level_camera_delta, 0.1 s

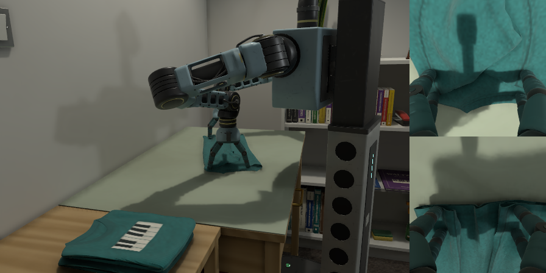R 67 394 1569, -1 100 0, 100 1 8, 98, tips 18 -57 132, 19 57 131, -19 58 131, -19 -56 132. L 71 395 1162, 0 100 0, 100 0 -1, 112, tips 19 67 131, 19 -66 131, -19 -67 131, -19 66 131. Base. Camera 413, -1 25 97, 100 3 0

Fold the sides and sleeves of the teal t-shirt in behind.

R489501495499493501498t500500500i500498501m500499500r500500500 L511500495500493500500t500500500i500500501m500500500r500500500
